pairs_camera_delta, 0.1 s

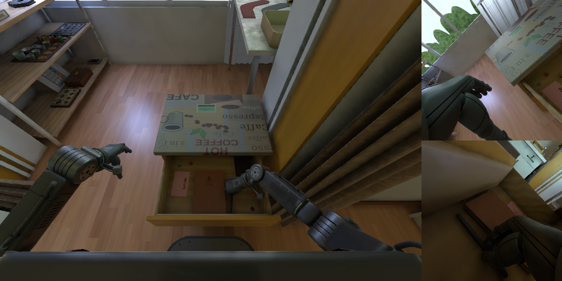R 100 251 794, -2 58 81, -100 7 -7, 6, tips 14 29 104, 21 49 106, 5 46 106, -8 34 50, -18 33 45. L -301 78 583, 0 58 81, 0 81 -58, 81, tips 13 11 103, 18 -89 104, 3 -89 105, -10 -90 102, -24 -88 85. Base. Head 0 54. Camera 1193, 0 -58 -81

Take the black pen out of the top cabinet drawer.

R: position x=+5 y=+2 z=-1 rotation rx=-0.1 ry=+0.6 rz=-0.6 grip=-6 thumb thumb_x=+0 thumb_y=+12 thumb_z=-4 index index_x=-2 index_y=-9 index_z=-3 middle middle_x=+0 middle_y=-7 middle_z=-4 ring ring_x=+0 ring_y=+1 ring_z=-2 little little_x=+0 little_y=+0 little_z=-2 | L: position x=+0 y=+0 z=+0 rotation rx=+0.0 ry=-0.1 rz=+0.1 thumb thumb_x=+0 thumb_y=+0 thumb_z=+0 index index_x=+0 index_y=+0 index_z=+0 middle middle_x=+0 middle_y=+0 middle_z=+0 ring ring_x=+0 ring_y=+0 ring_z=+0 little little_x=+0 little_y=+0 little_z=+1 | base forward=+0 left=+0 turn_left=+0.0 | head pan=-0.1 tilt=+0.0
